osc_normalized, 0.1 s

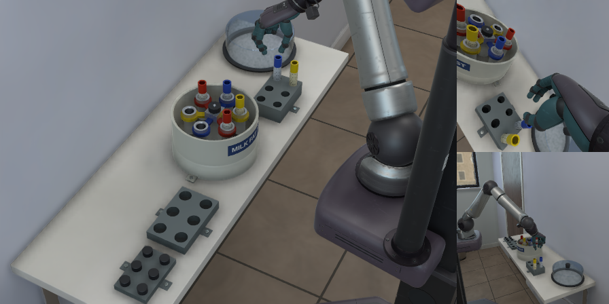R 532 -262 178, 0 1 -100, 82 57 0, 28, tips 15 25 124, 24 68 125, 6 69 125, -10 40 66, -22 39 59. Base. Camera -320 1060 1365, 43 -56 -71, -80 -60 0

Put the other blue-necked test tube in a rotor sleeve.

[0.011, -0.037, -0.040, 0.000, 0.000, 0.000, 0.41, 0.000, 0.000, 0.000, 0.000, 0.000, 0.000, 0.000, 0.000, 0.000, 0.000, 0.000, 0.000, 0.000, 0.000, 0.000, 0.000, 0.000, 0.000]
